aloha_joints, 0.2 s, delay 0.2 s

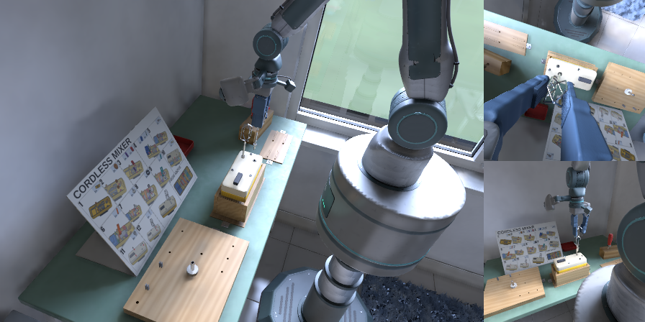R joints 11 16 131 0 33 -3, 414 -75 1084, 0 0 -100, 13 99 0, 27. Torso joints 320. Base. Camera 351 767 1661, 8 -75 -66, -97 -20 10
[0.189, 0.279, 2.281, -0.009, 0.578, -0.054, 0.30, 0.320, 0.000, 0.000, 0.000]

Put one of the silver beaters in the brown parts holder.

[-0.003, 0.370, 2.190, 0.000, 0.586, 0.130, 0.00, 0.319, 0.000, 0.000, 0.000]
